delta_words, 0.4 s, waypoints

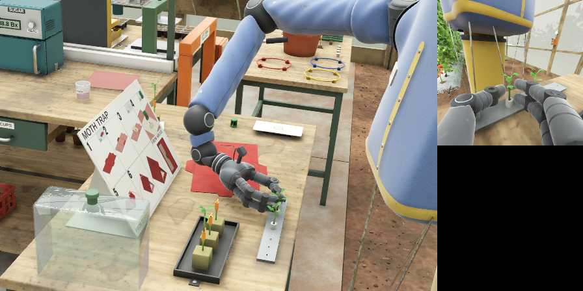R 204 827 1463, 74 17 -65, -66 0 -75, 15, tips 0 -20 176, 15 17 178, -15 18 178. Base. Camera 879, 3 42 91, 100 -7 0

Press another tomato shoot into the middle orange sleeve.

R right 4 near 3 tipaway 0 close 2t500502499i500498499m500498499 B500500500
